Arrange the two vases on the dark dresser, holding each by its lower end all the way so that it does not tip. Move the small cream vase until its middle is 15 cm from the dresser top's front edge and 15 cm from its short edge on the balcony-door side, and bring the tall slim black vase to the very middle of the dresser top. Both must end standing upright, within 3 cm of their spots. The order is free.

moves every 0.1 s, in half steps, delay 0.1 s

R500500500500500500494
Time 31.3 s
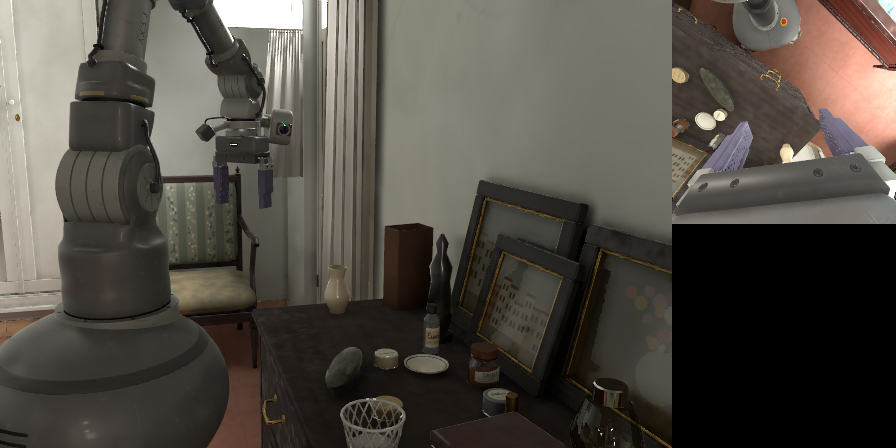C511 R453549547500600500413500550094e427440483

R503504503499498498500
R505510509496492498500
R510520518492484496500
R515530530486476493500
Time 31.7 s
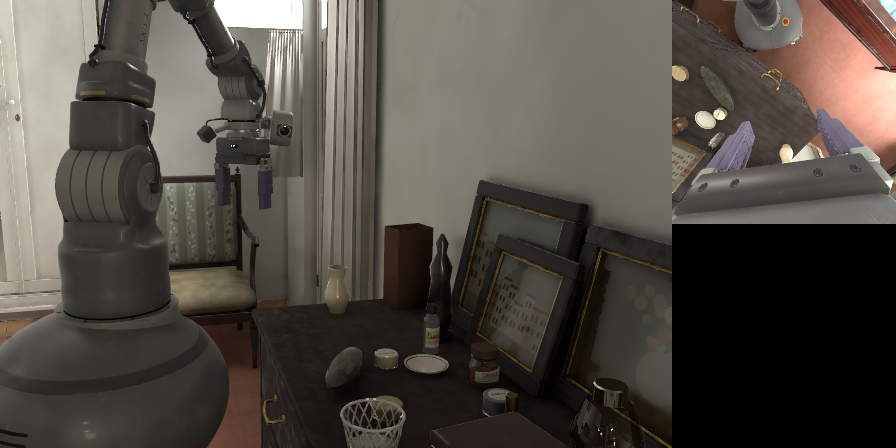C511 R453550548501600499412501548088e427441485

R521538537482468491500
R522544544478464490500
R525544545478462490500
R525546545478460490500
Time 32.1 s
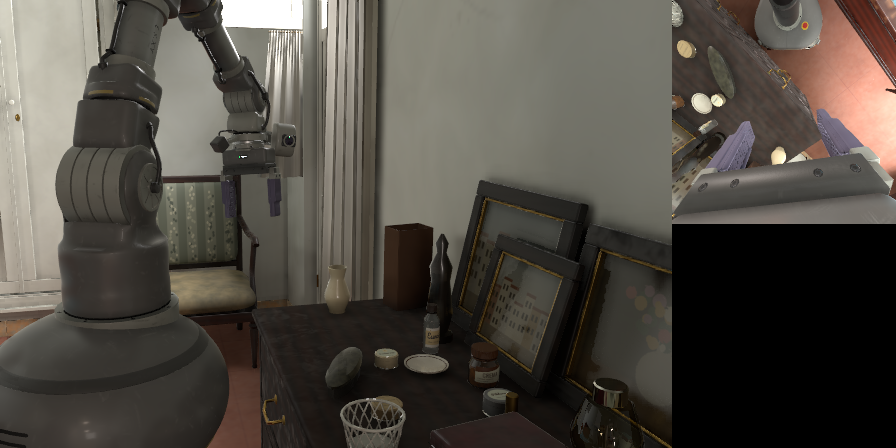C511 R457556554507599488405510529088e429445497

R525544545478460490500
R525544545478460490500
R525542545480462488500
R525542542480462488500
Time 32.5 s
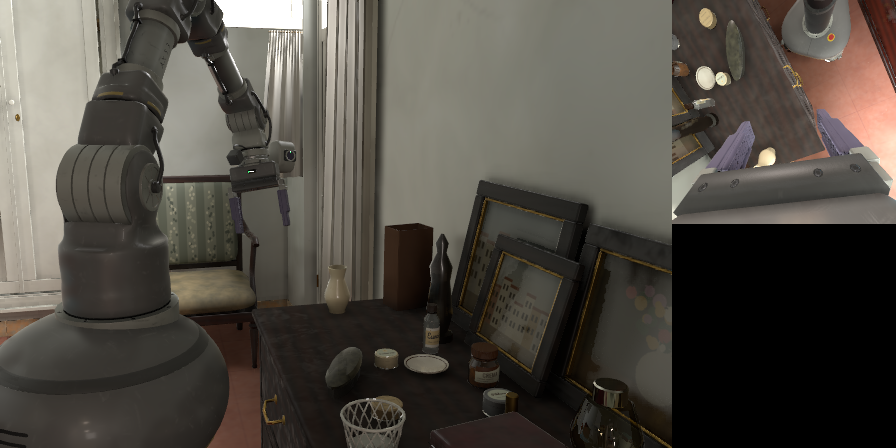C511 R461564562517596477402519503088e430454512

R525540542480462488500
R523540543478460490500
R525540545478460490500
R525542545478460490500
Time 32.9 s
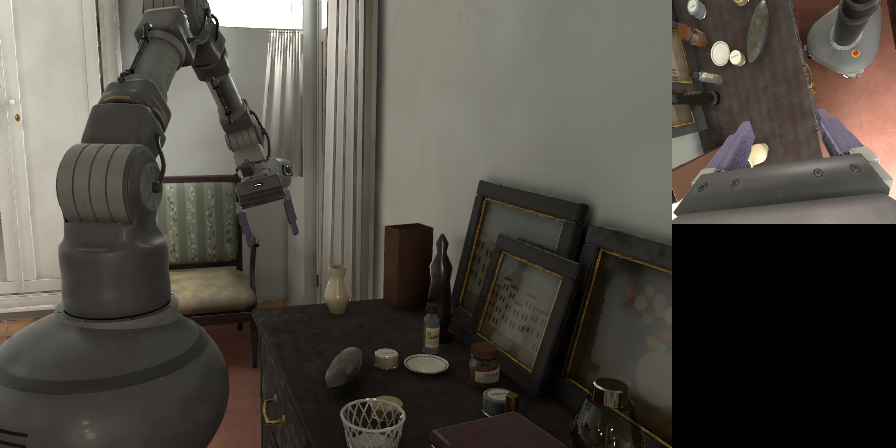C511 R465572570530591470406523477088e430464523

R525542545480460488500
R525540545480460488500
R526540546480460488500
R526540546478462490500
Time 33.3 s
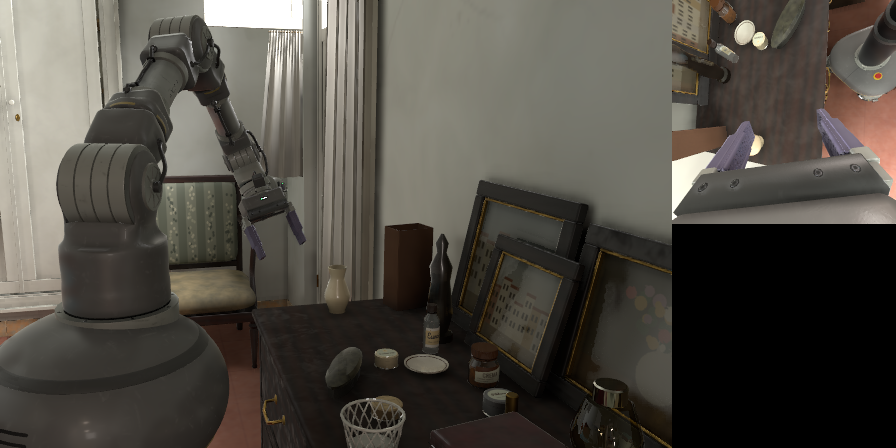C511 R470579578544584467416524452088e429475533

R526542549478462490500
R526540549478460490500
R526542549480460488500
R526542549480460488500
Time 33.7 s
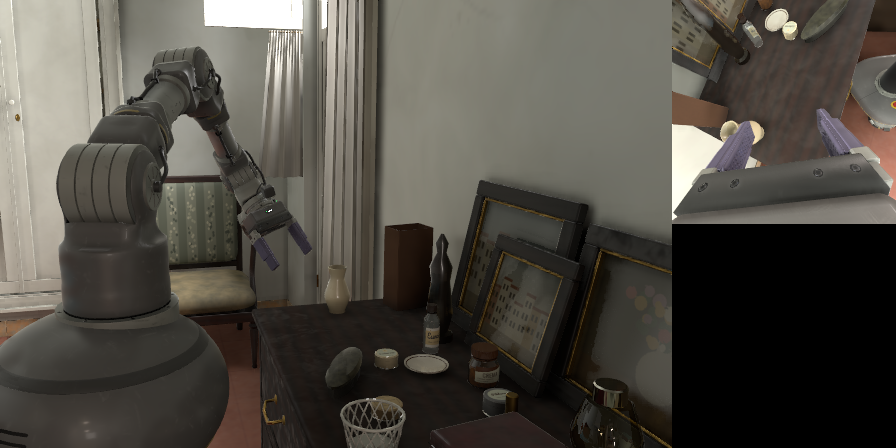C511 R474587587556576467432521430088e427488541

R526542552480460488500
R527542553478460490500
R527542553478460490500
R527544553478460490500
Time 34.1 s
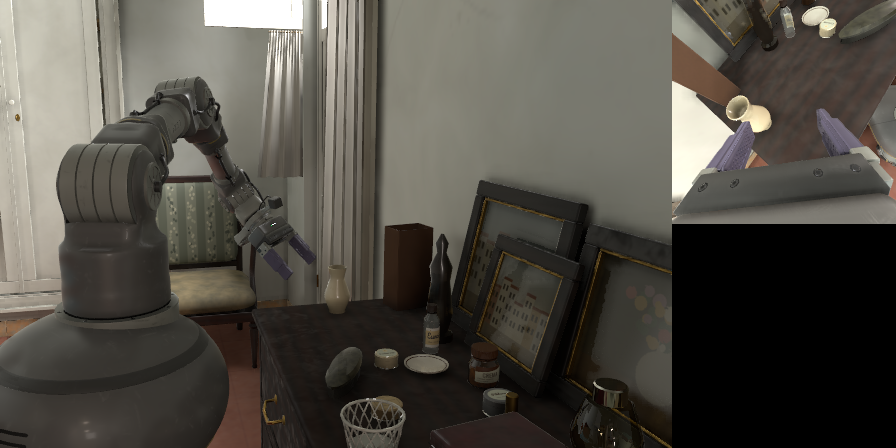C511 R479594596568568473452514413088e426501546

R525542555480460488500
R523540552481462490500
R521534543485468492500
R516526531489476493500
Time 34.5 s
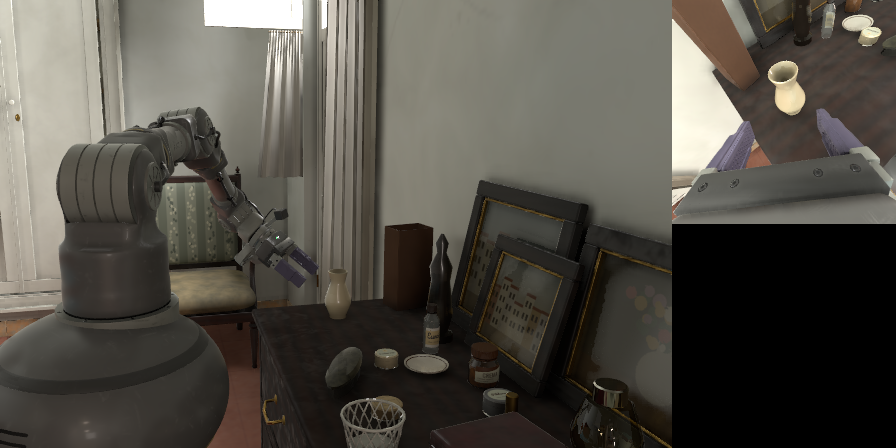C511 R483602605578560481474504404088e425515549

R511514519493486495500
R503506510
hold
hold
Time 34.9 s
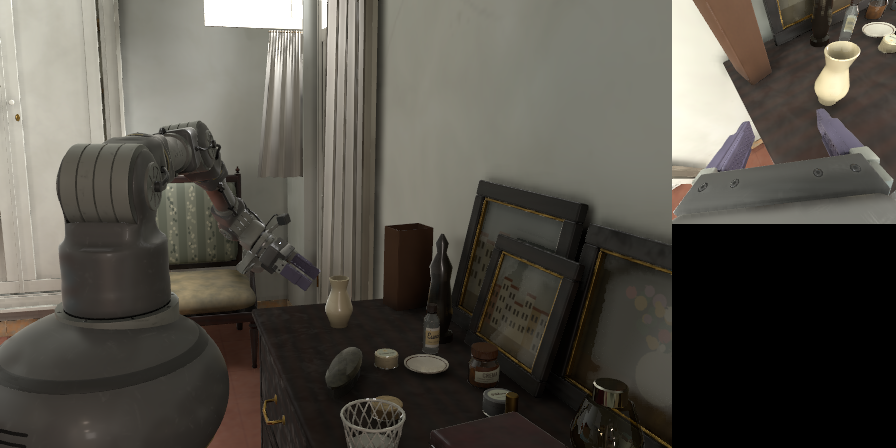C511 R485605609581557485482500402088e425521550

hold
R500500497
R501498483500504500500
R503498466500512500500
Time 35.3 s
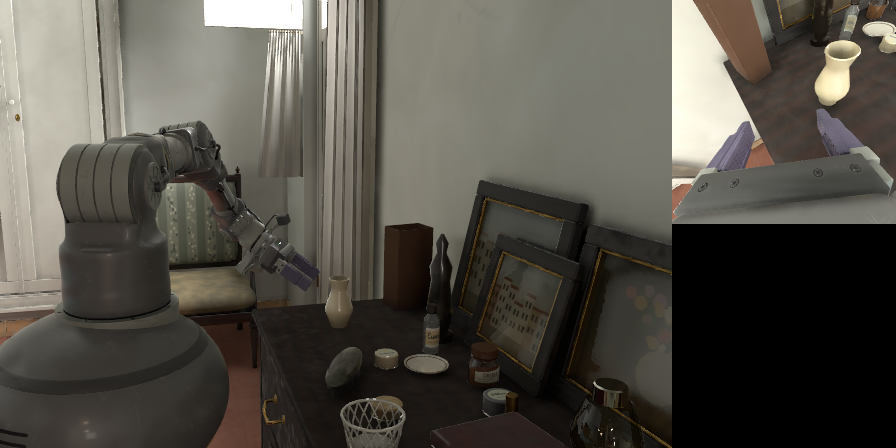C511 R485605609581557485482500402088e425521550

R504496434500524500500
R509498409500534500500
R527512393500534500500
R548528396500530500500
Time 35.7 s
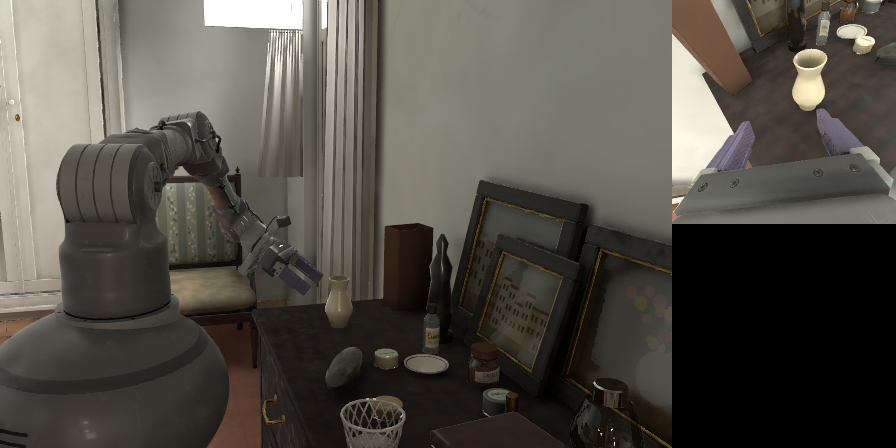C511 R486604597578557474468500405088e425517550

R569550415498520501500
R580560437
R574556458
R556544471
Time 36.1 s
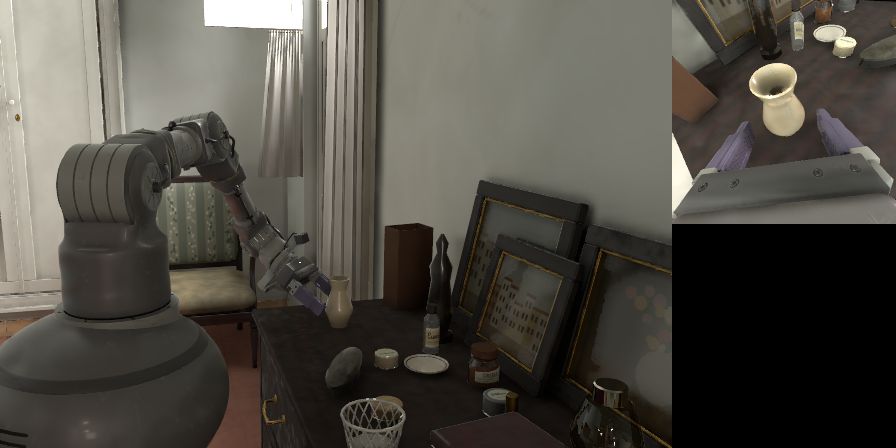C511 R498613583574557465458500409088e432517549

R535528483
R522518489
R513508494
hold
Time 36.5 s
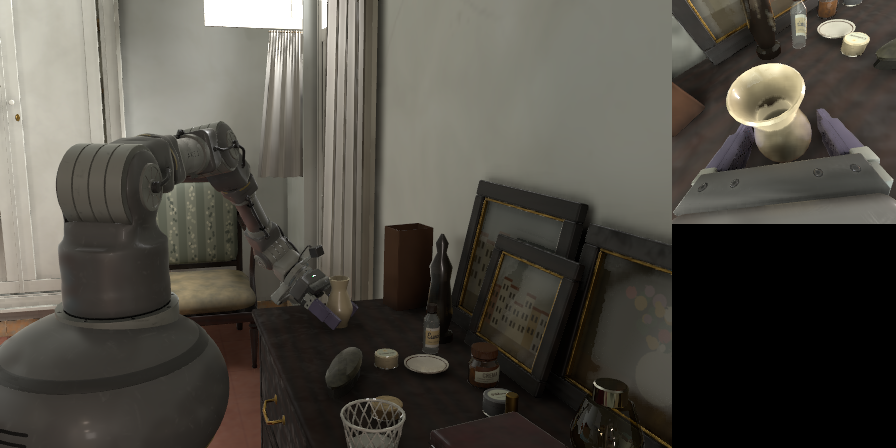C511 R505618579574557465458499409088e436522549

hold
R500500500500500500460
R500500500500500500460
R500500500500500500460
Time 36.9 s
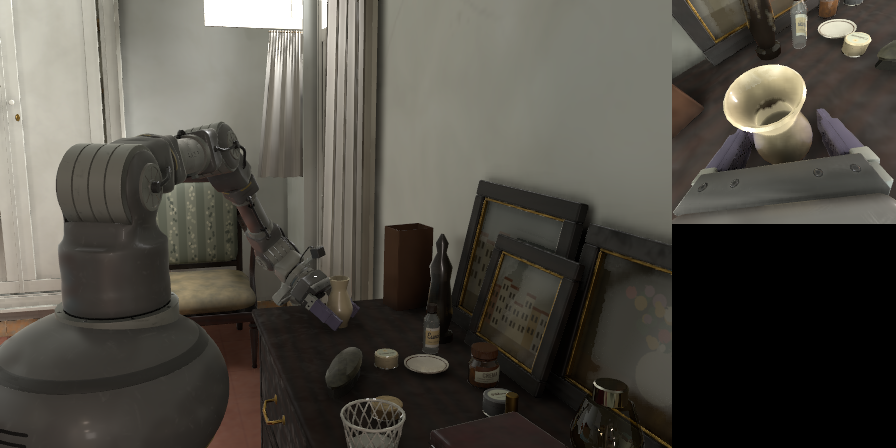C511 R505619579574557465458499409088e437522549

hold
hold
R499498498500500500478
hold
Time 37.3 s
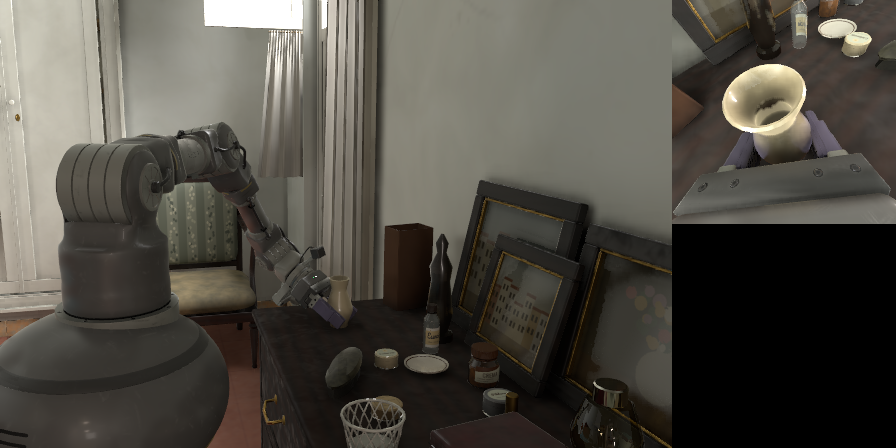C511 R505619579574557465458499409059e437522549

hold
hold
hold
hold
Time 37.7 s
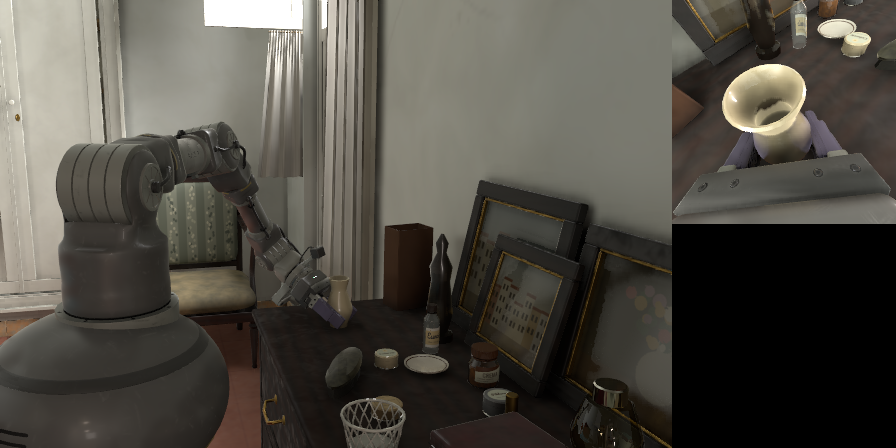C511 R505619579574557465458499409058e437522549

hold
R500498500
hold
hold
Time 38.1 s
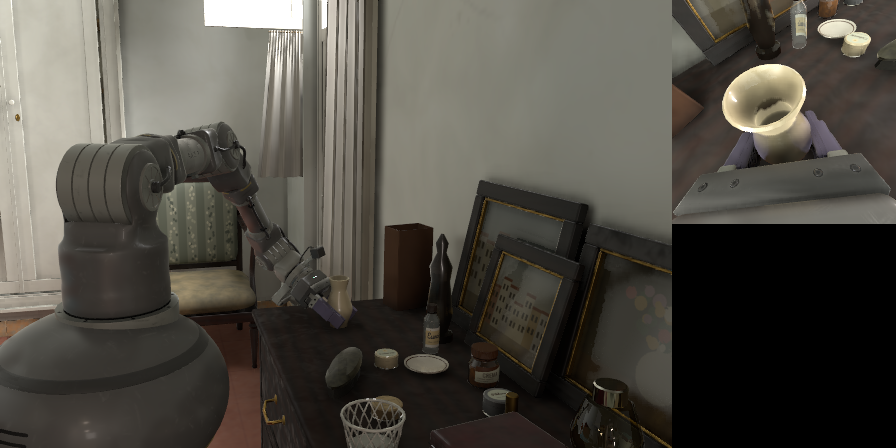C511 R505618579574557465458499409058e437522549

R500488500
R500480500
R500470500
R499472498
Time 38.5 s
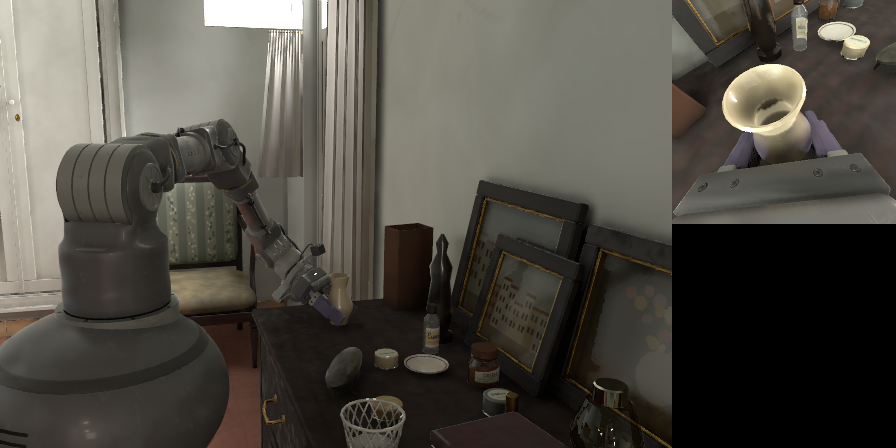C511 R505616579574557465458499409058e437521549

R499478498
hold
hold
hold
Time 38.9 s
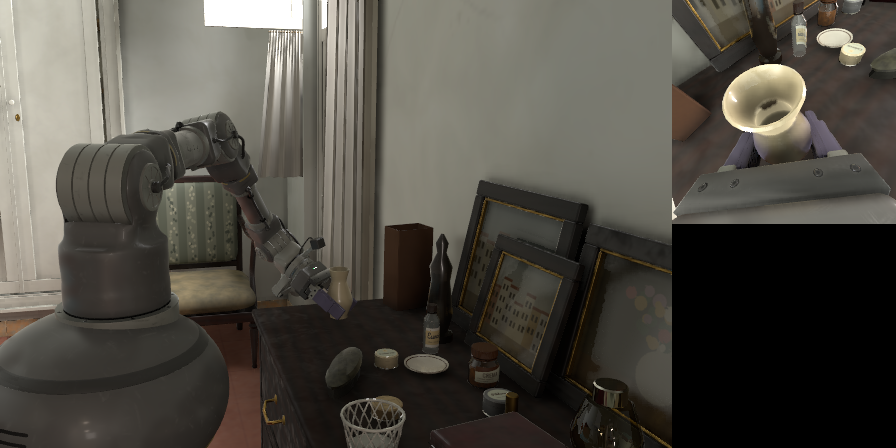C511 R505613579574557465458499409058e436517548

R490498501
R479500502
R464504504
R454510505
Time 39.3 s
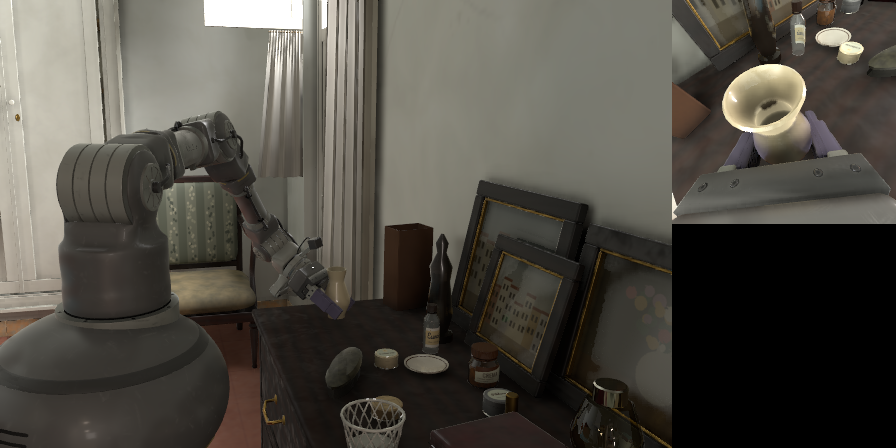C511 R503613579574557465458500409058e435517548

R460516502
R473522502
R487522500
R494518500
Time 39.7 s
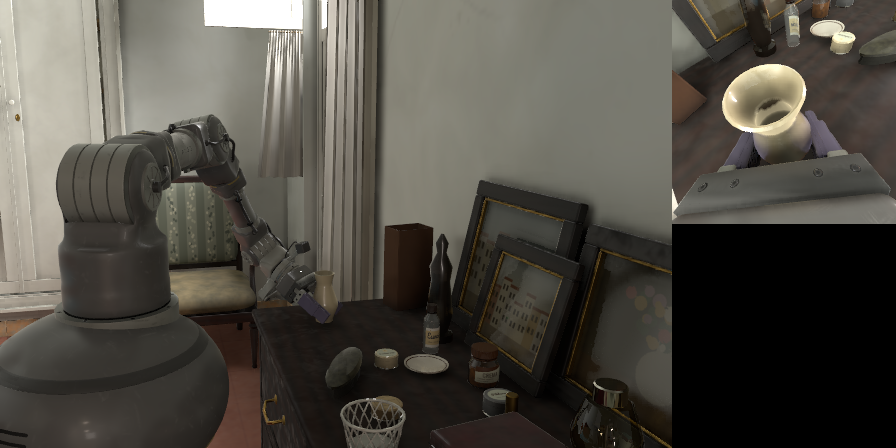C511 R497616580574557465458500409058e432519549

R497510500
hold
hold
hold
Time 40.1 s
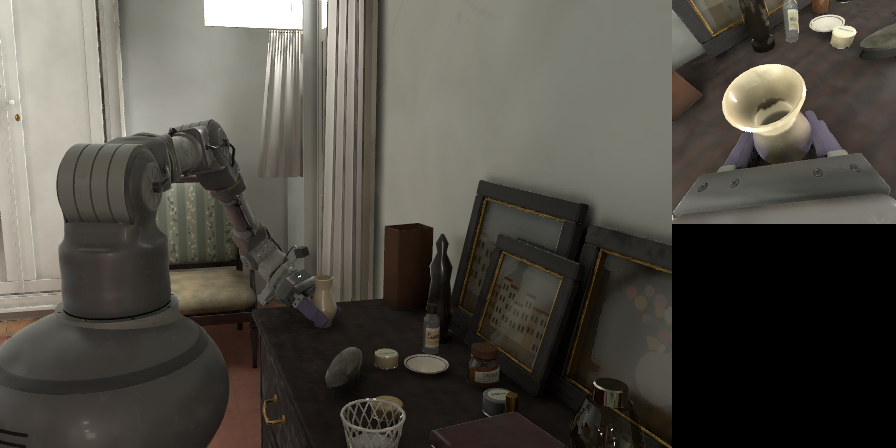C511 R496619580574557465458499409058e432521549

R500498500502500499529
hold
hold
hold
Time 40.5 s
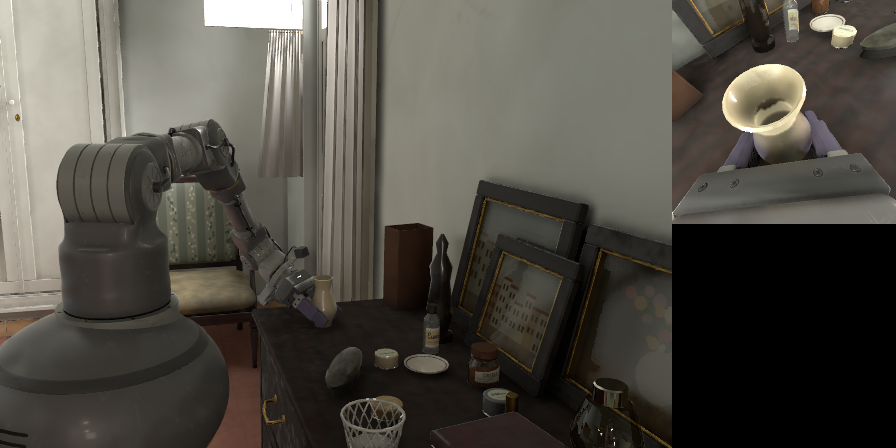C511 R496619580574557465458500409058e431521550

hold
hold
hold
hold
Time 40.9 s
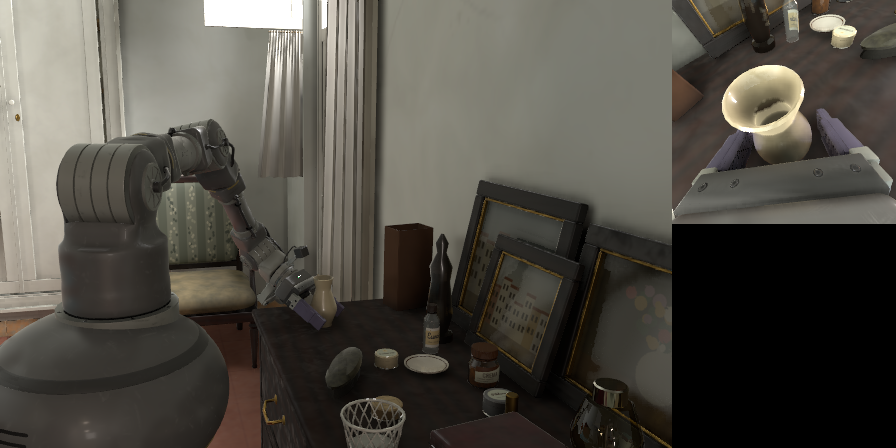C511 R496618580574557465458500409087e431521549

hold
hold
R490492503
R479484510
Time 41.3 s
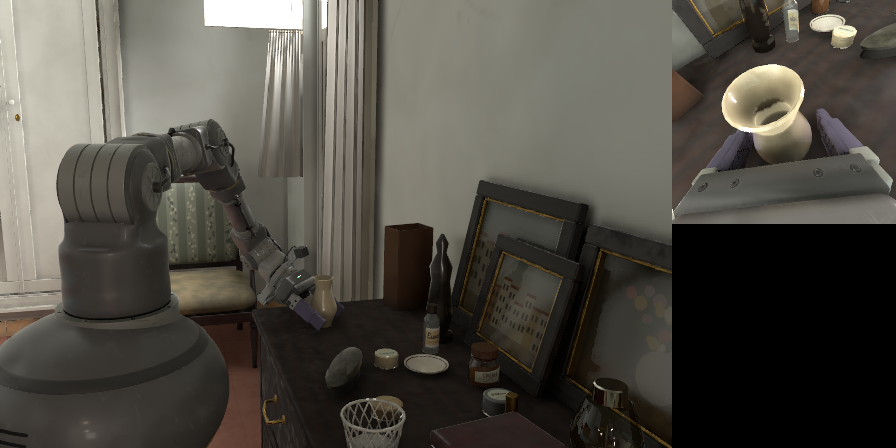C511 R496618580574557465458500409087e431521549

R457466521
R440450528
R428428532
R429412531498502501500
